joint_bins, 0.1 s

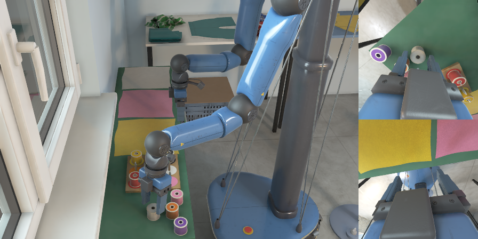R joints -28 -1 104 0 -103 28, 386 -52 816, 0 0 -100, 0 -100 0, 94. L joints 29 17 78 -2 -87 16, 507 460 801, 10 10 -99, 70 -71 0, 54. Torso joints 703. Base. Camera 480 1312 1682, -5 -83 -55, -100 7 0

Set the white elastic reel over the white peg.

128 128 128 128 128 128 255 128 128 124 128 132 128 147 128 128 128 128
